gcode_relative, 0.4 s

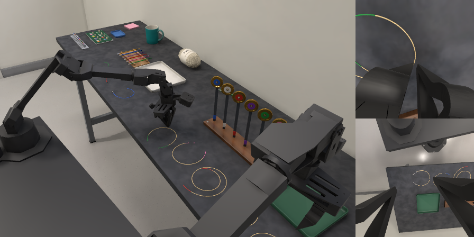R 301 -466 1152, -3 5 -100, -5 100 5, 66. L 528 145 880, 5 -12 -99, 88 48 -1, 6. Camera -72 -607 1622, 52 61 -60, 76 -65 0

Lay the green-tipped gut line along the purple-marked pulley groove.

T2 G91 G1 X0.1 Y-0.8 Z-7.0 A0.3 B0.4 C-0.4 S6.4
